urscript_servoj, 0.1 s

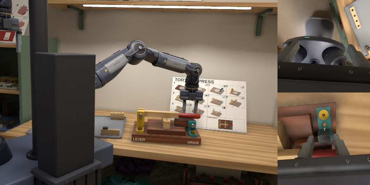R joints 107 42 -22 47 26 77 -69, -178 -744 113, 0 0 -100, -82 -57 0, 44. L joints -60 23 -6 75 -9 99 55, 303 -54 404, 0 0 -100, 0 -100 0, 110. Torso joints 578. Base. Camera -739 433 436, 59 -78 -17, -79 -61 4
servoj([1.8753, 0.7364, -0.3793, 0.8125, 0.4465, 1.3356, -1.2038]) # right
rq_move(154) # right
servoj([-1.0514, 0.3992, -0.0970, 1.3125, -0.1623, 1.7195, 0.9558]) # left
rq_move(0) # left
set_torso([0.578])
set_base([0.000, 0.000, 0.0000])

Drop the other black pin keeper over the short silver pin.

servoj([1.8235, 0.6143, -0.3935, 0.9696, 0.4186, 1.3010, -1.2079]) # right
servoj([-1.0503, 0.3981, -0.0973, 1.3140, -0.1622, 1.7187, 0.9546]) # left
set_base([0.000, 0.000, 0.0002])
